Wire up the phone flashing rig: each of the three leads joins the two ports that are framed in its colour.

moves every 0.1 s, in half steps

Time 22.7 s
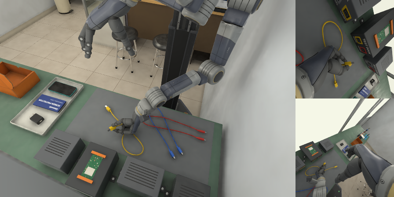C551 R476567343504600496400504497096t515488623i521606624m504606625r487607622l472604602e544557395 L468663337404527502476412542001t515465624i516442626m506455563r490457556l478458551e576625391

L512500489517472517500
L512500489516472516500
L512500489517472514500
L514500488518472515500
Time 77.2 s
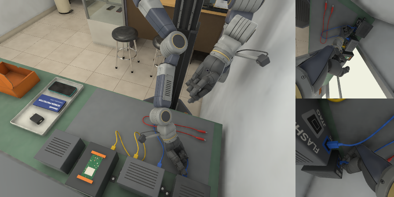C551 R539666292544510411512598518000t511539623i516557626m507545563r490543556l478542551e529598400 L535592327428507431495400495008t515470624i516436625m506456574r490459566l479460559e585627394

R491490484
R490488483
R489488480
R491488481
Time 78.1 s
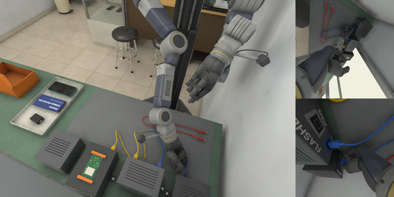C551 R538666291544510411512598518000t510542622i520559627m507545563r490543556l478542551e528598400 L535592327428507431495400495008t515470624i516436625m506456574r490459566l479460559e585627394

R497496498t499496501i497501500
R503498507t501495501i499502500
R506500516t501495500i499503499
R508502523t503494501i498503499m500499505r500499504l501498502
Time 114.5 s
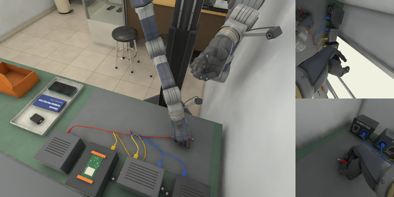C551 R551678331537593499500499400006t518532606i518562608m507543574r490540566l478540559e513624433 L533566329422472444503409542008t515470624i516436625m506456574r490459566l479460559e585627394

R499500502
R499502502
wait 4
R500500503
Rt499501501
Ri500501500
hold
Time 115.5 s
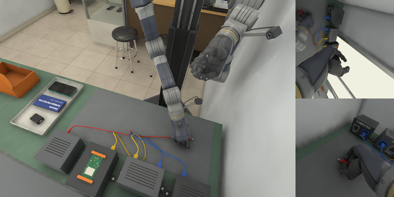C551 R551678331537593499500499400005t517533607i518562608m507543574r490540566l478540559e513624433 L533566330422472444503409542008t515470624i516436625m506456574r490459566l479460559e585627394

R499502502
R499502502
Rt500504500i500495500
hold
Ri501495500
Ri501495500
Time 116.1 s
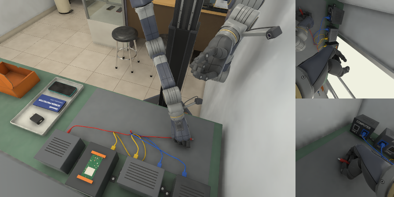C551 R551678331537593499500500400001t518535607i518558608m507543574r490540566l478540559e513624433 L533566330422472444503409542008t515470624i516436625m506456574r490459566l479460559e585627394

Rt500502498i501496498
Rt501512492i502487491m500500497r500501498l501500498
Rt503522485i505480484r500500497
Rt503523485i503479484m500500497r500500497l501500497
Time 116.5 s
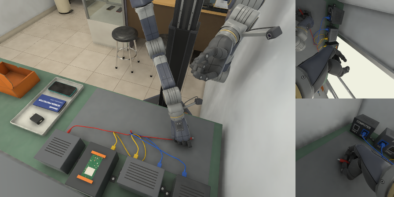C551 R551678331537593499500500400000t517536605i521555606m507543572r490540564l479540558e513624433 L533566329422472444503409542008t515470624i516436625m506456574r490459566l479460559e585627394

Rt503519489i501483489m500500497r500500497
Rt502514492i502486492m500500497r500500497l501500498
R500502503t502510495i502489494m500500497r500500497l500500498
Rm500500497r500500497l500500498
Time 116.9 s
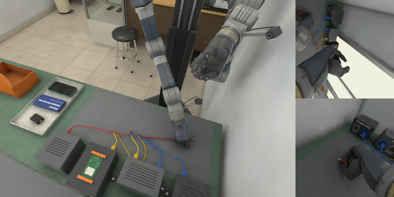C551 R551678330537593499500499400000t517536605i519556607m507544568r490540561l479540555e513624433 L533566330422472444503409542008t515470624i516436625m506456574r490459566l479460559e585627394

Rt502512494i503488493m500500497l500500498
Rt502515492i503486491m500500497r500501497l500501498
Rt502517490i503484490m500500497l500501498
Rt503520488i504481487m500501498
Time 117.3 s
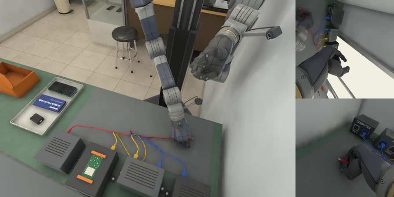C551 R551678331537593499500499400000t518536605i519556607m507544564r490540557l478541552e513624433 L533566330422472444503409542008t515470624i516436625m506456574r490459566l479460559e585627394

Rt503522486i504480485r500501499l500501499
Rt504524484i505478483m500501499l500501499
Rr500502499
R499490502
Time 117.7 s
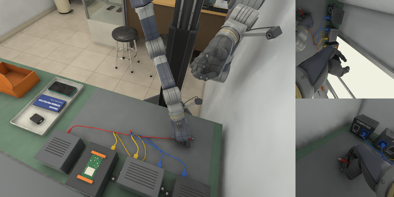C551 R551678331537593499500499400000t518537605i519555607m507545563r490542556l478542551e513624433 L533566330422472444503409542008t515470624i516436625m506456574r490459566l479460559e585627394

R498472503
R487458505500510500500t503522485i505479484
R465454512500522500500t502518489i504482488m500501499r499501499l500501499
R450458516500530500500t502514492i503485491m500501498r499501498
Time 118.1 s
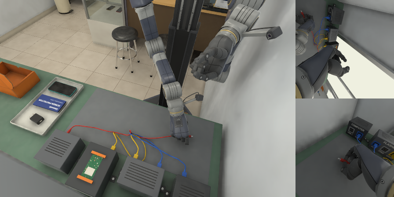C551 R548671331537593496492500400000t517537605i519556607m507545563r490543556l478542551e511625436 L533566329422472444503409542008t515470624i516436625m506456574r490459566l479460559e585627394

R445466515500534500500t502511494i503488493
R445472515500536500500t502514491i503485490
R445476515500536500500t502517489i504483488m500500501r500500501
R445478515500534500500t503519487i505481486l501499501
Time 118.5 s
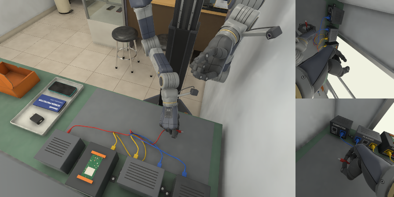C551 R535664334535593487465499406000t517537605i519556607m507546561r490543555l478543550e506627442 L533566330422472444503409542008t515470624i516436625m506456574r490459566l479460559e585627394

R447480516500534500500t503521485i505479484m500499501
R445482515501536498500t502518488i504482487
R444484514500536500500t502517490i504483488
R445484513500536500500t501514492i503485490e500500507
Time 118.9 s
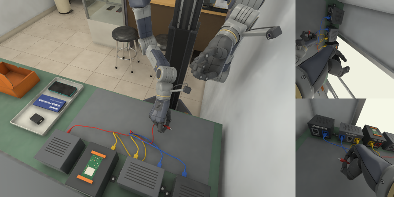C551 R523660337531593478442500419000t518537605i519556607m507545562r490543556l478542551e502628445 L533566330422472444503409542008t515470624i516436625m506456574r490459566l479460559e585627394

R444488510502536501500t501510494i503489493
R445490508500534500500t501512493i503487492
R442492506500534500500t501511494i503489493
R441494505500536500500
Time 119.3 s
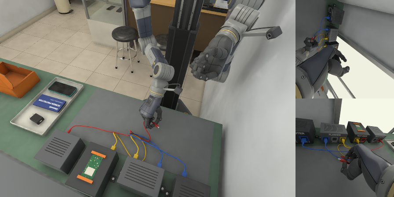C551 R510658338524593471422500437000t517536605i519556607m507545562r490543556l478542551e503628446 L533566330422472444503409542008t515470624i516436625m506456574r490459566l479460559e585627394

R442496503500536500500t501511494
R441500500502536501500
R440502499502536501500
R441504497500534500500
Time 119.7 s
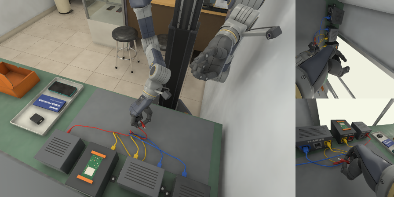C551 R496658337515593466408500461000t517536606i519556608m507545562r490543556l478542551e507627443 L533566330422472444503409542008t515470624i516436625m506456574r490459566l479460559e585627394

R440506495500534500500
R439508494499536502500e536486469
R440510492499536502500
R440512492500536500500t501512493i503487492
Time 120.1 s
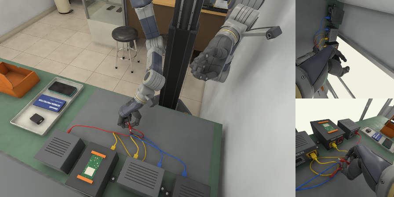C551 R483660335505593463401500487000t517536606i519556608m507545562r490543556l478542551e514624436 L533566330422472444503409542008t515470624i516436625m506456574r490459566l479460559e585627394

R438512491500536500500t501511494i502489493
R439512489499536502500
R438512488499534502500
R439514486500532500500
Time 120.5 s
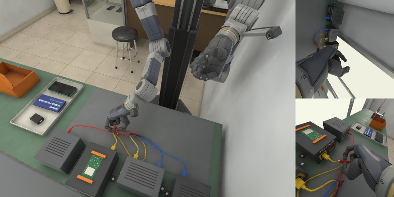C551 R468663333495593463401500514000t516536606i524554607m507545562r490543556l478542551e518620424 L533566329422472444503409542008t515470624i516436625m506456574r490459566l479460559e585627395

R443518484500532500500
R455520481500524500500
R470520477499512502500
R485514482499504502500
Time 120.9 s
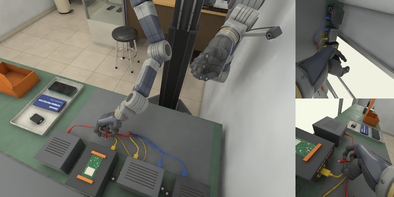C551 R458668328488593465405500532000t515537606i524554607m507545562r490543556l478542551e516615412 L533566329422472444503409542008t515470624i516436625m506456574r490459566l479460559e585627395

R495504494t504511494
hold
hold
hold
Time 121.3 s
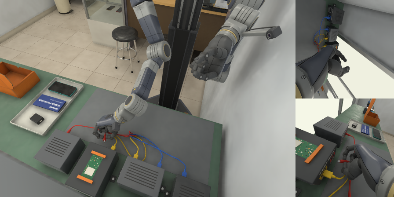C551 R457668327488593465405500532000t516536606i524554607m507545562r490543556l478542551e515615411 L533566330422472444503409542008t515470624i516436625m506456574r490459566l479460559e585627395

Rt505511494
hold
R500502503500506497500
R500504500498516496500
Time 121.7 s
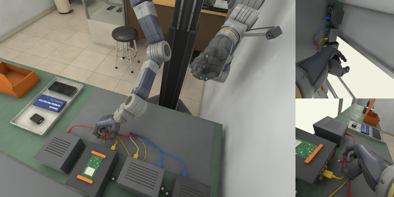C551 R457668327488593465406501534000t517536606i524554607m507545562r490543556l478542551e515615410 L533566329422472444503409542008t515470624i516436625m506456574r490459566l479460559e585627395

R498504499499520494500
R498502499501520496500
R500504500499520494500t505512493i497489493
R501504498499520494500
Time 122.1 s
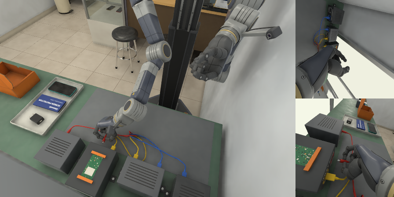C551 R457670326486593466412504548000t517536606i523555607m507545562r490543556l478542551e514611404 L533566329422472444503409542008t515470624i516436625m506456574r490459566l479460559e585627395

R500504497499520494500
R498502499499520494500i500489493
R498502499501520496500
R500504497501520496500i501490494
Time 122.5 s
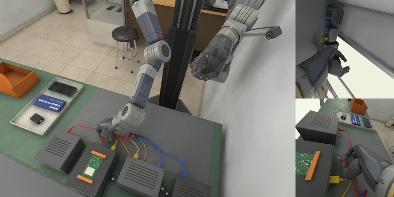C551 R457671325485594469421508561000t520536605i519555607m507545562r490543556l478542551e512607398 L533566329422472444503409542008t515470624i516436625m506456574r490459566l479460559e585627395

R499504492498518496500
R496502488500514497500
R494500491
R497498498498502499500
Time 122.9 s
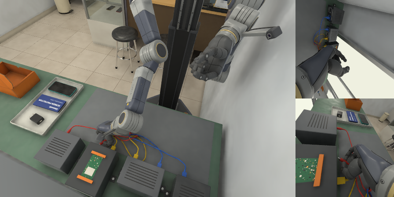C551 R456672323483594470428509569000t520536605i519555608m507545562r490543556l478542551e508603392 L533566329422472444503409542008t515470624i516436625m506456574r490459566l479460559e585627395

R500498503498500499500
hold
hold
Rt501512494
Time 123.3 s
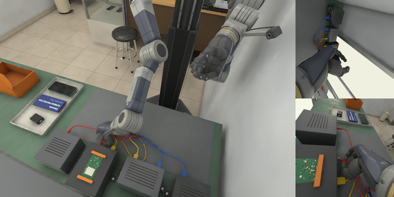C551 R456671323484594470428510569000t520536605i519555608m507545562r490543556l478542551e508603392 L533566330422472444503409542008t515470624i516436625m506456574r490459566l479460559e585627395

R499498502500498500500
R499498502503488500500
R499496504504480501500e514506512
R499496504504478501500
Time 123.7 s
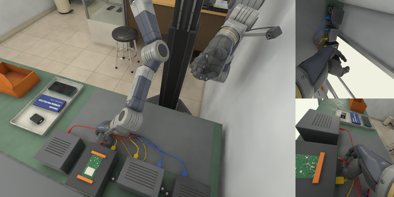C551 R456671323487595470421508561000t520536606i519555608m507545562r490543556l478542551e510604394 L533566329422472444503409542008t515470624i516436625m506456574r490459566l479460559e585627395

R499496504504478501500
R499496504504476498500
R499496504504476498500
R498496503504478501500
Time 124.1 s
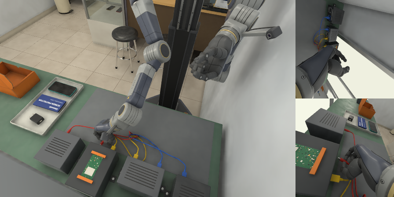C551 R456671324493596472412507546000t520536606i519555608m507545562r490543556l478542551e512607398 L533566329422472444503409542008t515470624i516436625m506456574r490459566l479460559e585627395

R499496502504478501500
R499496502504476501500
R499496502503478500500t500511494
R497496500503482500500
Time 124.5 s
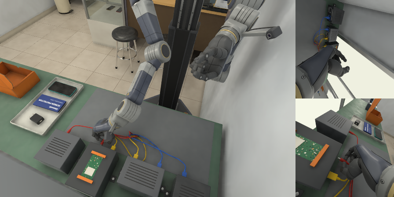C551 R456670324497596474405506531000t519536606i519555608m507545562r490543556l478542551e513609401 L533566329422472444503409542008t515470624i516436625m506456574r490459566l479460559e585627395

R497496500503486500500
hold
R500500503500498500500
R500500503
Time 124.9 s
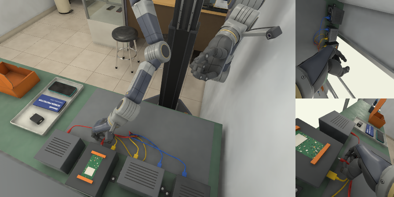C551 R456670323499597475404505526000t519536605i519555608m507545562r490543556l478542551e513610402 L533566329422472444503409542008t515470624i516436625m506456574r490459566l479460559e585627395

hold
hold
R498496499500502500500
R498496496500504500500
R498498496
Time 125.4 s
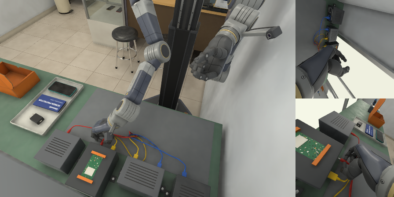C551 R456670323498597475404505528000t519536605i519555608m507545562r490543556l478542551e513609401 L533566330422472444503409542008t515470624i516436625m506456574r490459566l479460559e585627395

R497498493
R497498493
R499498492i502488492
R500498490t501514492i502486490
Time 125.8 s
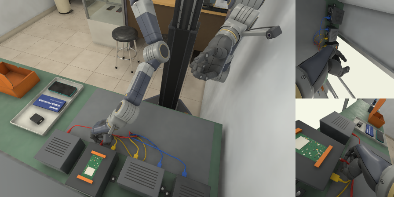C551 R455670321498597475404505528000t518536605i519555608m507545562r490543556l478542551e512608400 L533566330422472444503409542008t515470624i516436625m506456574r490459566l479460559e585627395

R500496490t502517490i503484488
R500496490t503519488i504481486
Rt503521486i504479483
Rt504523484i505478481
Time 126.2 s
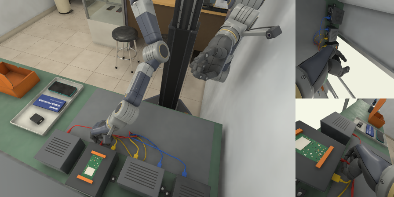C551 R455670321498597475404505528000t517537605i519556608m507545562r490543556l478542551e511608399 L533566330422472444503409542008t515470624i516436625m506456574r490459566l479460559e585627395

Rt504524484
hold
R501496491t504523484
R502496487
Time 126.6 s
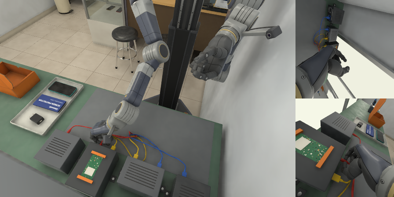C551 R455670321498597475404505528000t517537605i519556608m507545562r490543556l478542551e511608399 L533566330422472444503409542008t515470624i516436625m506456574r490459566l479460559e585627395

R500494483
R500494483
R500496483
R501496484
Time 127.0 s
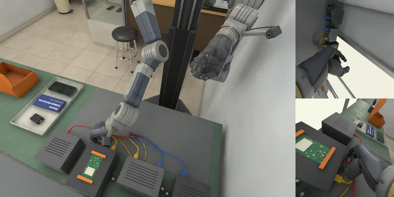C551 R455670319498597476404505529000t516537605i519556608m507545562r490543556l478542551e510607397 L533566330422472444503409542008t515470624i516436625m506456574r490459566l479460559e585627395

R500496486497498500500
hold
hold
R499498494t503516491i504483489
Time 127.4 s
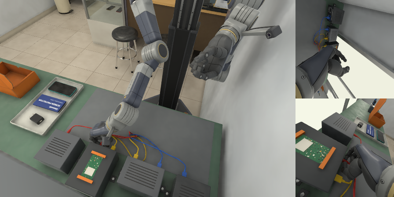C551 R455669319498597475404505529000t516537605i519556608m507545562r490543556l478542551e510607397 L533566330422472444503409542008t515470624i516436625m506456574r490459566l479460559e585627395

R499498502t501504498i501495498
R500498503t500499500i500501500
Rt500498500i500502500
Rt500497500i500503500
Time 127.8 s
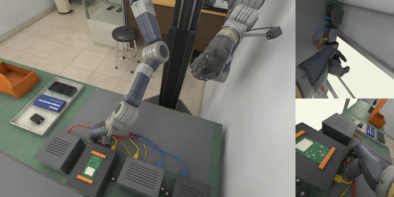C551 R455669319498597474404505528001t516535605i518558608m507545562r490543556l478542551e511608398 L533566329422472444503409542008t515470624i516436625m506456574r490459566l479460559e585627395

Rt500495500i499506500m500500501r500499501l500500501
R500500503t500494501i499506500m500499506r500498504l500498504
Rt501497501i499504500m500498507r500499503l500499503
Ri500501500m500498508r500499506l501498505
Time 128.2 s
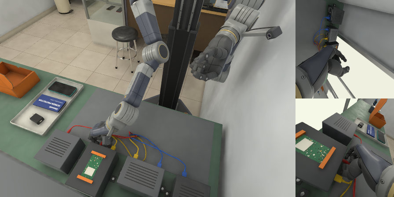C551 R455669319498597474404505528009t517530606i518564608m507543568r490542559l478540554e511608398 L533566329422472444503409542008t515470624i516436625m506456574r490459566l479460559e585627395

Rm500500506l501500503
Rm500501504r500500504l500500503
R499498504m500501503r500500502l500500502
Rr500500502
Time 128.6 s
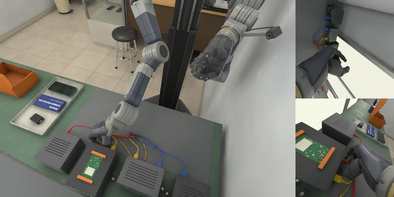C551 R455669320498597475404505528009t517530606i518564608m507544574r490541564l478540558e511608398 L533566329422472444503409542008t515470624i516436625m506456574r490459566l479460559e585627395

Rl501500501
Rl501500501
Rr500499501
R503486507t500492501i499508500e511496498
R504462515t499488501i499511500l500499501
